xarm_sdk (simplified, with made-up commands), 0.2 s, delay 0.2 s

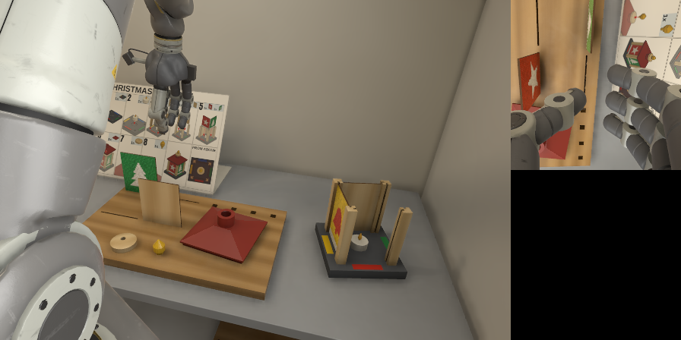R 513 463 246, 2 17 -99, 86 51 10, 20, tips 0 -23 176, 30 20 178, 0 21 179, -30 20 178. Camera 61 -220 537, 67 58 -46, 67 -74 5
arm.set_servo_cartesian([512.7, 463.3, 246.5, 174.0, -7.7, 121.4])
arm.set_gripper_position(111)
arm.move_thumb(0.0, -22.6, 176.3)
arm.move_index(30.3, 20.1, 178.0)
arm.move_middle(0.0, 20.7, 178.6)
arm.move_ring(-30.3, 20.4, 178.4)

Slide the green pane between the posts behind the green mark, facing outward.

arm.set_servo_cartesian([473.9, 534.7, 197.5, 173.7, -8.1, 119.4])
arm.set_gripper_position(110)
arm.move_thumb(0.0, -22.7, 176.2)
arm.move_index(30.3, 20.9, 178.8)
arm.move_middle(0.0, 20.8, 178.5)
arm.move_ring(-30.3, 20.6, 178.3)
